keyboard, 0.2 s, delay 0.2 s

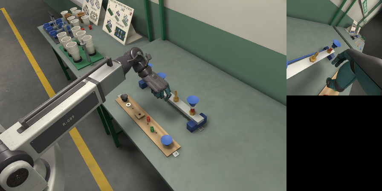R -9 712 726, 0 100 0, 83 0 -56, 45, tips 15 17 122, 24 77 123, 6 77 123, -9 31 79, -18 32 70. Base. Camera 862, -9 69 72, 99 13 0

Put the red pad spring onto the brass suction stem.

> a24 f20 s10 q4 x1
